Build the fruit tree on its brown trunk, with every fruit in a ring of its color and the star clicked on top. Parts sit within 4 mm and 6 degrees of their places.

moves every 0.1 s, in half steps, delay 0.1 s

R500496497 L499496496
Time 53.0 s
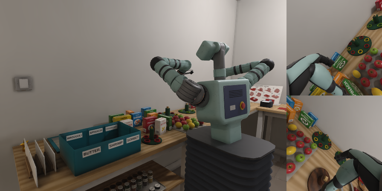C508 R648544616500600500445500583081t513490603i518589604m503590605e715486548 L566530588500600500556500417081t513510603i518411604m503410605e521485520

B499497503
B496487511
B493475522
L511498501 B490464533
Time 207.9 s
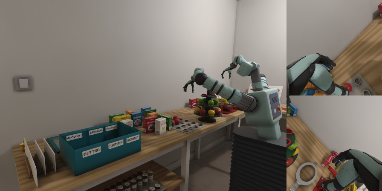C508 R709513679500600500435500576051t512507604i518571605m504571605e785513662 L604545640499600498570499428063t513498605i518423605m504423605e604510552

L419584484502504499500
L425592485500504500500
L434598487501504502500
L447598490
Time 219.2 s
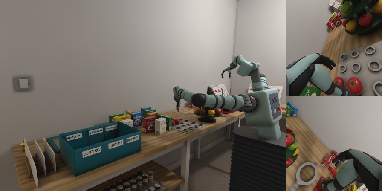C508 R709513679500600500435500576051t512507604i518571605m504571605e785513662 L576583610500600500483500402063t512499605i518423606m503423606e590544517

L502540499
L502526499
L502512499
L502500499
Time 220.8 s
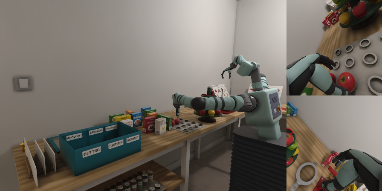C508 R709513679500600500435500576051t512507604i518571605m504571605e785512662 L575596610500600500481500402063t512499605i518423606m503423606e590550517

L500546497t500498500i500501500m500503500
L502536499t500495500i500504500m500505500
L503522497
L503508497t500495500i500504500m500505500
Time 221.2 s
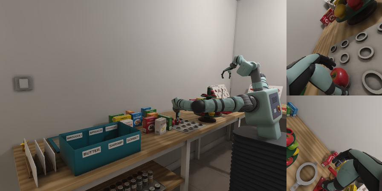C508 R709513679500600500435500576051t512507604i518571605m504571605e785512662 L575605610500600500481500402060t513497605i518424606m503425606e590554518

Lt500496500i500504500m500505500
Lt500496500i500504500m500505500
Lt500501500i500504500m500505500
Lt500501500i500504500m500501500
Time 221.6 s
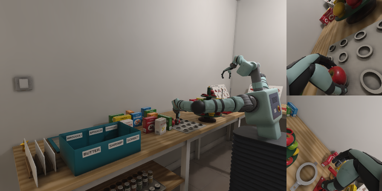C508 R709513679500600500435500576051t512507604i518571605m504571605e785512662 L575607610500600500481500402050t513493605i518429606m503431606e590555518

Li500504500
Li500505500
Li500505500
Lt500497500i500501499m500502499
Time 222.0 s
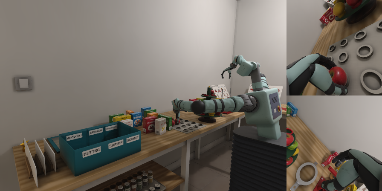C508 R709513679500600500435500576051t512507604i518571605m504571605e785512662 L575607610500600500481500402049t513494605i518433606m503432606e590555518

L502498499t500492500i500503499m500503499
Lt501487499i499506499m500504499
Lt501487499i499507499m500504499
Li499508499m500505499
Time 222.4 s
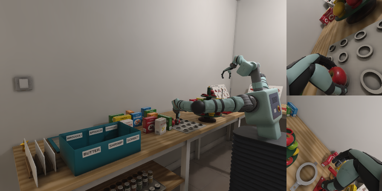C508 R709513679500600500435500576051t512507604i518571605m504571605e785512662 L575607610500600500481500402047t513493605i518434605m503433605e590555518

Lt500488499i500509499m500506499
hold
L502492499
L502476499
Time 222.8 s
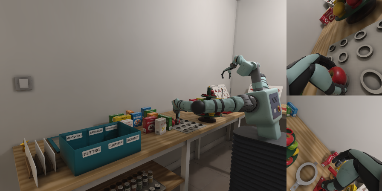C508 R709513679500600500435500576051t512507604i518571605m504571605e785512662 L575607610500600500481500402045t513492604i518435605m503434605e590555518

L503456500500502500500
L510428502
L518402509500502500500
L534390519500502500500
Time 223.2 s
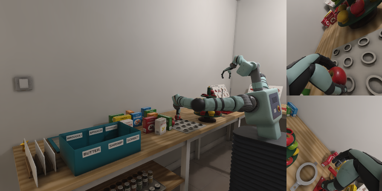C508 R709513679500600500435500576051t512507604i518571605m504571605e785512662 L577595611500600500480500402045t513492604i518435605m503434605e590551518

L550386529500504500500e499450533
L562392537500506500500
L573402543500506500500
L581412550500504500500
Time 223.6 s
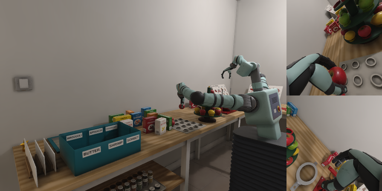C508 R709513679500600500435500576051t512507604i518571605m504571605e784513662 L588572618500600500477500403045t513492604i518435605m503434605e590541523

L589420553500504500500
L594430557500506500500
L597436557502506499500
L600442560502506499500
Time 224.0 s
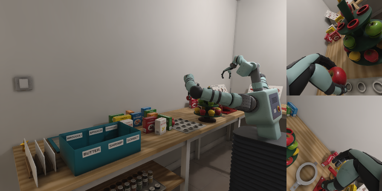C508 R709513679500600500435500576051t512507604i518571605m504571605e784513662 L607556630500600499473499404045t513492604i518435605m503434605e591533537

L600450560
L601456562502504499500
L600462560503506500500
L592472554e546470571
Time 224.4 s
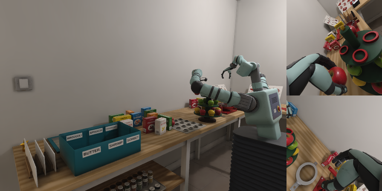C508 R709513679500600500435500576051t512507604i518571605m504571605e785513662 L629545644500600499469499405045t513492604i518435605m503434605e598525554

L578482547502502499500
L562492537
L549500527
L527510514
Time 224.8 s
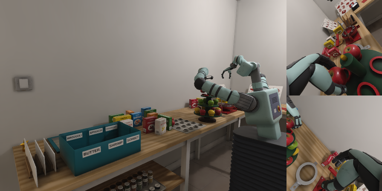C508 R710513679500600500435500576051t512507604i518571605m504571605e785513662 L646543654500600499468499405045t513492604i518435605m503434605e608520568

L510516502
L500510497
hold
hold
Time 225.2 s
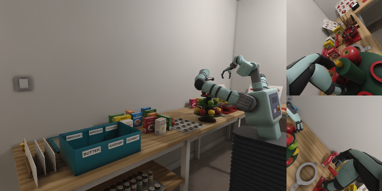C508 R709513679500600500435500576051t512507604i518571605m504571605e785513662 L648546656500600500468500405045t513492604i518435605m503434605e609521570

hold
hold
hold
L498498494
hold
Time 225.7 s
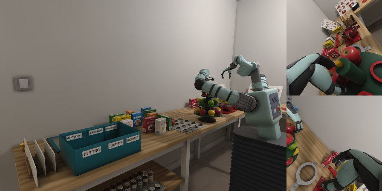C508 R709513679500600500435500576051t512507604i518571605m504571605e785513662 L648546656500600500468500405045t513492604i518435605m503434605e609521570

L499496496
hold
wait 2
L502498499t500491500i500506500m501503500
L500502500t500497500i500502500m500501500
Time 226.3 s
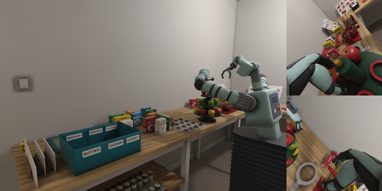C508 R709513679500600500435500576051t512507604i518571605m504571605e785513662 L648546656500600500468500405045t513492604i518435605m503434605e609521570

L500504497t500501500i500499500m500499500
Lt500501500
Lt500502500i500498500m500498500
Lt500502500i500498500m500497500
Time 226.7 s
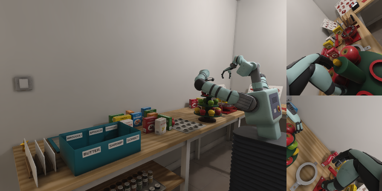C508 R709513679500600500435500576051t512507604i518571605m504571605e785513662 L648547656500600500468500405049t513494604i518434605m503432605e609522570

Lt500505500i500493500m500494500
Lt500503500i500493500
Lt500499500i500496500m500498500
L500484497t500501500i500495500m500495500
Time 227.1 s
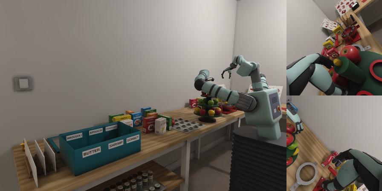C508 R709513679500600500435500576051t512507604i518571605m504571605e785513662 L648547656500600500468500405058t513498604i518427606m503427605e609522570

L497468497
L488458492500498500500
L473456486500496500500
L448466476500490500500
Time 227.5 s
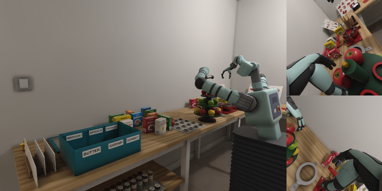C508 R709513679500600500435500576051t512507604i518571605m504571605e785513662 L646540655500600500469500405063t513498604i518423606m503423605e610519570

L422486466500482500500
L404508460500474500500
L394524458500468500500
L394536458500464500500
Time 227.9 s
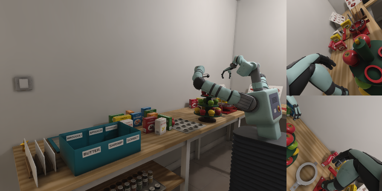C508 R709513679500600500435500576051t512507604i518571605m504571605e785513662 L628539649500600500484500401063t513499604i518423606m503423605e604519561

L397542458500464500500
L400548458498464501500
L401552460498464501500
L404558460500464503500
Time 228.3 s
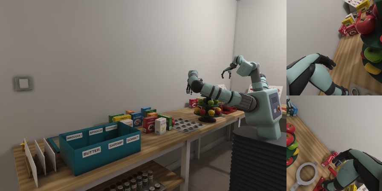C508 R709513679500600500435500576051t512507604i518571605m504571605e785513662 L605550640501600500512500401063t513499604i518423606m503423605e596523547

L405562462501462502500
L410564464500464500500e487524466
L412568464498464501500e491520474
L416574466498464501500
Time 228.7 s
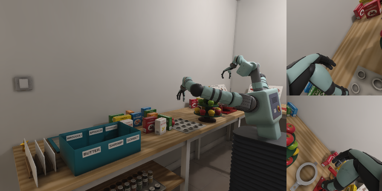C508 R709513679500600500435500576051t512507604i518571605m504571605e785513662 L584564632501600500539500408063t513499604i518423606m503423605e592529537

L421576467500464500500
L433576473501470502500
L447572477500476503500
L462564482498484501500
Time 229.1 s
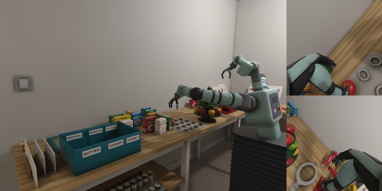C508 R709513679500600500435500576051t512507604i518571605m504571605e785512662 L568582626500600500560500420063t513499604i518423606m503423605e591535533

L477552488500490500500
L489538493
L497526497
L502514499501500502500
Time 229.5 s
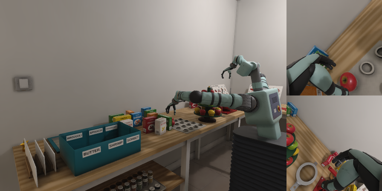C508 R709513679500600500435500576051t512507604i518571605m504571605e785512662 L563593624500600500566500424063t513499604i518423606m503423605e590540532

L502502499
hold
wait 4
L503496500
hold
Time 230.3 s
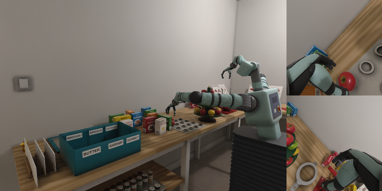C508 R709513679500600500435500576051t512507604i518571605m504571605e785512662 L563594624500600500566500424063t513499604i518423606m503423605e590541532

hold
L503514497
L503532497
L502542499
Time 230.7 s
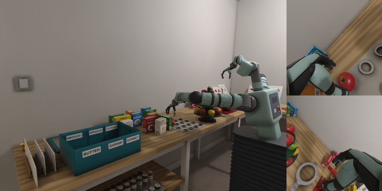C508 R709513679500600500435500576051t512507604i518571605m504571605e785512662 L563596624500600500566500424063t513499604i518423606m503423605e590542533

L500546497t500497500i499502500m500503500
L500536497t500495500i499504500m500505500
L502522499t500495500
Lt500495500i500504500m500505500
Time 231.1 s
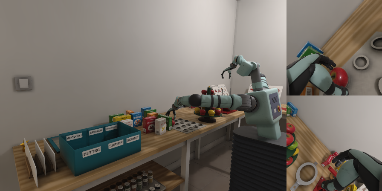C508 R709513679500600500435500576051t512507604i518571605m504571605e785512662 L563605624500600500566500424059t513497604i518425606m503425605e590547533

L502500496t500495500i500504500m500505500
Li500504500m500505500
Lt500496500i500504500m500505500
Lt500501500i500504500m501500500
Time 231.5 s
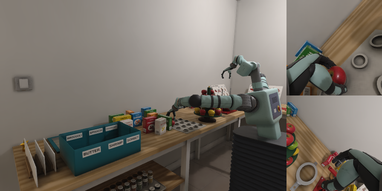C508 R709513679500600500435500576051t512507604i518571605m504571605e785512662 L563607624500600500566500424049t513492605i517430606m503430605e590547533

Li500504500
L502496499t500499500i500501500m500501500
Lt500493500i500502500m500503500
L502494499t500488499i500505499m500504499
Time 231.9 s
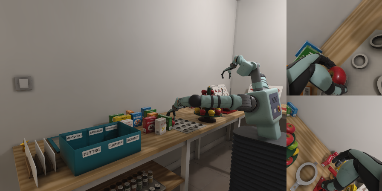C508 R709513679500600500435500576051t512507604i518571605m504571605e785512662 L563607624500600500566500424049t513493605i517432606m504430605e590547533

L502478499t501487499i500507499m500504499
L504458499m500505499e501476504
L516432500500498500500t501488499i500508499m500506499
L532410504500496500500
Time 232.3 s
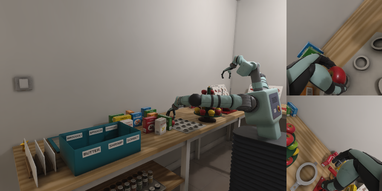C508 R709513679500600500435500576051t512507604i518571605m504571605e785512662 L563603624500600500566500425046t513490605i518433605m503431605e590545533

L553400508500494500500i500507499
L573400512500492500500
L585406515499490498500
L592412517499490498500
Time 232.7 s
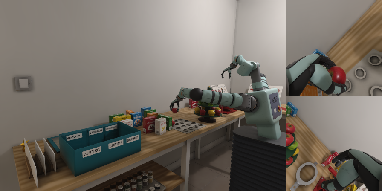C508 R709513679500600500435500576051t512507604i518571605m504571605e785512662 L574583626499600501569501428045t513490605i518433605m503432605e591535533

L598418517500490500500
L602424516500490500500
L606428518499490498500
L608432519499490498500
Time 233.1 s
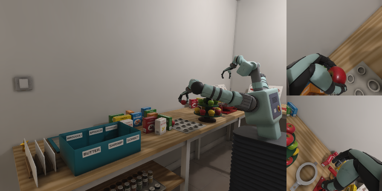C508 R709513679500600500435500576051t512507604i518571605m504571605e785512662 L595565630500600500574501433045t513490605i518434605m503432605e594524540

L609436518500490500500e546436558
L609440518500490500500
L609444518500490500500
L608450517500492500500
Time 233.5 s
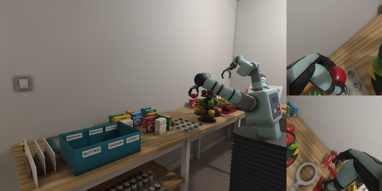C508 R709513679500600500435500576051t512507604i518571605m504571605e785513662 L619552634500600500579500439045t513490605i518434605m503432605e604510552

L595460514500494500500
L581470513502496499500
L565484509500498497500
L548496504499498498500
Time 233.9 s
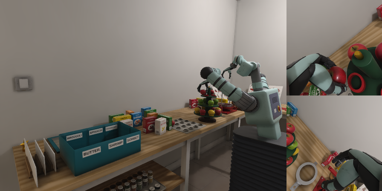C508 R710513679500600500435500576051t512507604i518571605m504571605e785512662 L640543638499600500583501444045t513490605i518434605m503432605e618499562

L527506501
L510512499
L503508497
hold
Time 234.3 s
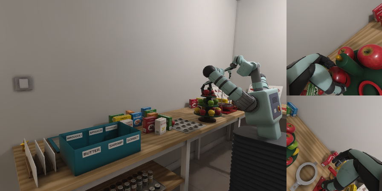C508 R709513679500600500435500576051t512507604i518571605m504571605e785512662 L647545640500600500583500444045t513490605i518434605m503432605e622497566

L499498496
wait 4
L499498496t500487498m501505499
hold
hold
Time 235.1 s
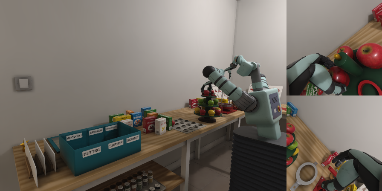C508 R709513679500600500435500576051t512507604i518571605m504571605e785512662 L647546639500600500583500444045t513490605i518433605m503432605e622497566

hold
L500500497t500494500i499503500m500503500
L500504497t500500501i499500500m499500500
L500504497t500501500i500499500m500499500
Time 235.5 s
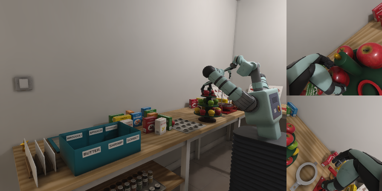C508 R709513679500600500435500576051t512507604i518571605m504571605e785512662 L647546639500600500583500444045t513490604i518433605m504431605e622498566

Lt500501500i500498500m500498500
Lt500502500i501498500m500498500
Lt500503500i500497500m500497500
Lt500504500i500495500m500496500
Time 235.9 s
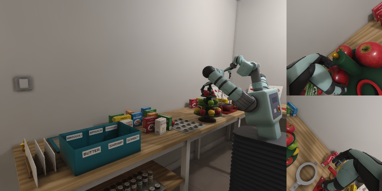C508 R709513679500600500435500576051t512507604i518571605m504571605e785512662 L647547640500600500583500444049t513492605i518431605m504430605e622498566

hold
L499494498
L497478497t500503500i500496500m500496500
L496462495m500497500
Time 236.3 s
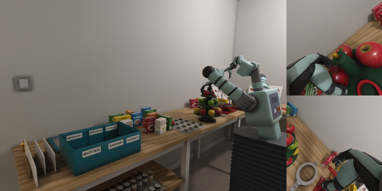C508 R709513679500600500435500576051t512507604i518571605m504571605e785512662 L647547640500600500583500444057t513496605i518427605m504426605e622498566

L484456487
L464458478500502500500
L438474466500506500500
L414494457500508500500e433534444
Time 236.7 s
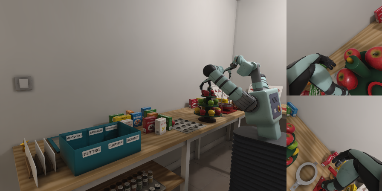C508 R710513679500600500435500576051t512507604i518571605m504571605e785512662 L643538638500600499583500444062t513498605i518423605m504423605e620496561

L400514448500510500500
L394528448500512500500
L397536448500514500500
L400542448500514500500
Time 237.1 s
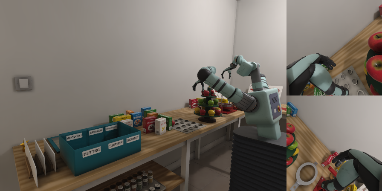C508 R709513679500600500435500576051t512507604i518571605m504571605e785513662 L622541628500600500578500437062t513498605i518423605m504423605e605505547

L402550449500512500500
L404554450500512500500
L405558452500514500500
L405562452498514501500
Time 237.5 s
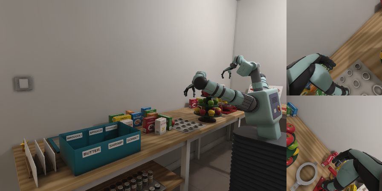C508 R709513679500600500435500576051t512507604i518571605m504571605e785513662 L600552617501600500571500430062t513498605i518423605m504423605e595518529

L409566454500514503500
L412568457501514502500
L416574458500512500500
L423576460500512500500
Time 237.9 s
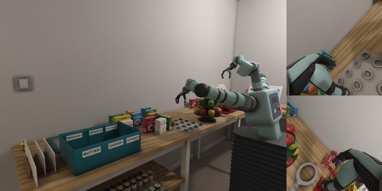C508 R709513679500600500435500576051t512507604i518571605m504571605e785513662 L579568607500600500563500422062t513498605i518423605m504423605e593528514

L436576467500510500500
L450570474501508502500
L466560481501506502500
L478552487
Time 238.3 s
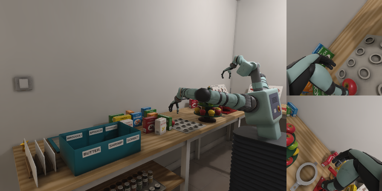C508 R709513679500600500435500576051t512507604i518571605m504571605e785513662 L564585600500600500557500418062t513498605i518423605m504423605e593534508

L491538492
L497522497
L502508499
hold
